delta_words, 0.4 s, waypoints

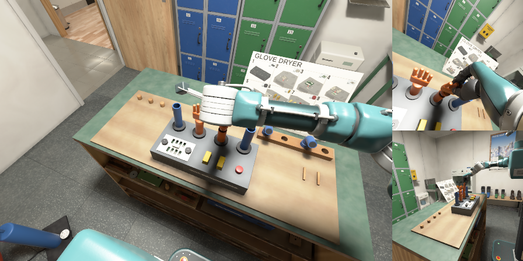R 93 412 389, 5 98 21, 51 -21 84, 3, tips 14 37 124, 24 54 126, 6 56 125, -11 42 56, -22 42 51. Base. Camera 663, 0 79 62, 100 0 0

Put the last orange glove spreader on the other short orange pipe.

R left 1 down 5 near 1 tipnear 1 close 3t504519493i498490497m500492496r500500500l500500500 B500500500
